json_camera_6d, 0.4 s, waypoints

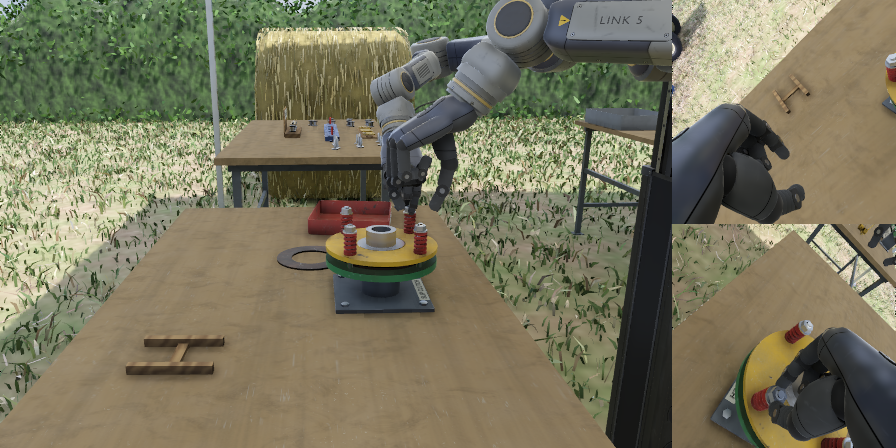R 139 -34 1087, 1 96 29, 9 29 -95, 4, tips 13 33 124, 16 60 125, 6 44 70, -10 40 62, -21 40 56. L 105 -30 751, 1 96 28, 99 3 -13, 17, tips 15 -24 124, 15 -70 125, 6 -43 74, -10 -40 66, -21 -39 60. Base. Camera 424, -1 -96 -28
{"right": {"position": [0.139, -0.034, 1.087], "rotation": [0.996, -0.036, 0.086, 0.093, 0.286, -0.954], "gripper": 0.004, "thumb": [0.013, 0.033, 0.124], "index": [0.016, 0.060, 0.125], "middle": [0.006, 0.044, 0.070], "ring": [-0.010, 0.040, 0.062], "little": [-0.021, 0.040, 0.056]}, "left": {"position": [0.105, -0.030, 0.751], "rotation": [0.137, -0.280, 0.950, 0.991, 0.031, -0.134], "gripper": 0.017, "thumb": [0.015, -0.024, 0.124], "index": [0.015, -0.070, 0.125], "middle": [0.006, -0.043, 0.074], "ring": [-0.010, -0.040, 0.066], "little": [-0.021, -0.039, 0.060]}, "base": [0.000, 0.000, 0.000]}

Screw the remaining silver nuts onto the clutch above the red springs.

{"right": {"position": [0.139, -0.033, 1.087], "rotation": [0.900, 0.113, -0.421, -0.435, 0.264, -0.861], "gripper": 0.000, "thumb": [0.019, 0.048, 0.120], "index": [0.018, 0.047, 0.121], "middle": [0.006, 0.044, 0.066], "ring": [-0.010, 0.041, 0.059], "little": [-0.021, 0.041, 0.053]}, "left": {"position": [0.105, -0.030, 0.750], "rotation": [0.137, -0.280, 0.950, 0.991, 0.030, -0.134], "gripper": 0.017, "thumb": [0.015, -0.025, 0.124], "index": [0.015, -0.069, 0.125], "middle": [0.006, -0.043, 0.074], "ring": [-0.010, -0.040, 0.066], "little": [-0.021, -0.039, 0.060]}, "base": [0.000, 0.000, 0.000]}
